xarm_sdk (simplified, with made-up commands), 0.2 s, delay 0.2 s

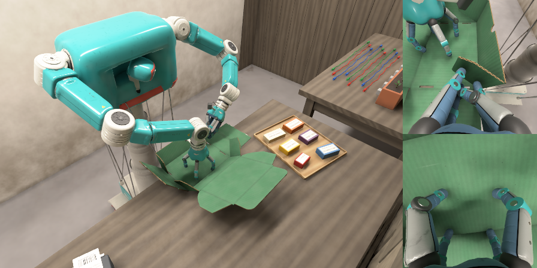R 422 37 795, 0 0 -100, 79 61 1, 99, tips 0 -56 123, 56 0 123, 0 56 123, -56 0 123. L 321 175 840, 5 -77 -64, -69 -49 54, 0, tips 0 -21 112, 20 0 131, 0 -25 131, -18 0 131. Base. Camera 992 -467 1676, -55 50 -67, 69 73 -2
right.set_servo_cartesian([421.9, 37.0, 794.6, 179.7, -0.1, 127.4])
right.set_gripper_position(664)
right.move_thumb(0.0, -55.9, 122.9)
right.move_index(56.5, 0.0, 123.2)
right.move_middle(0.0, 56.1, 123.0)
right.move_ring(-56.4, 0.0, 122.9)
left.set_servo_cartesian([320.6, 174.8, 840.0, 139.9, -33.6, -29.3])
left.set_gripper_position(0)
left.move_thumb(0.0, -20.8, 112.1)
left.move_index(19.6, 0.0, 131.3)
left.move_middle(0.0, -25.3, 131.0)
left.move_ring(-17.9, 0.0, 130.6)
base.move(0.0, 0.0, 0.0)

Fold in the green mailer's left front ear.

right.set_servo_cartesian([419.9, 35.6, 781.8, 180.2, 0.1, 127.4])
right.move_index(57.4, 0.0, 124.4)
right.move_middle(0.0, 55.9, 123.1)
right.move_ring(-51.4, 0.0, 124.2)
left.set_servo_cartesian([319.0, 211.7, 839.1, 137.5, -34.7, -28.0])
left.move_thumb(0.0, -23.1, 109.9)
left.move_index(21.4, 0.0, 131.4)
left.move_middle(0.0, -21.9, 129.9)
left.move_ring(-18.0, 0.0, 130.6)
